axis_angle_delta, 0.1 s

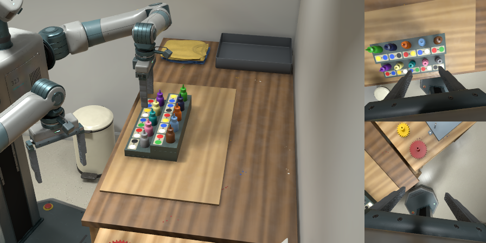R 440 -265 248, 0 0 -100, -54 -84 0, 128. L 467 241 212, 1 0 -100, 24 -97 0, 85. Base. Camera 1209 -1159 1211, -32 75 -57, 92 40 0

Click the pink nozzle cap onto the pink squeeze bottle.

right position: 0.0 0.0 0.0
left position: -0.1 0.0 4.2; rotation: 0.44 0.90 0.01 0.2; gripper: 9.5
base: 0.0 0.0 0.0
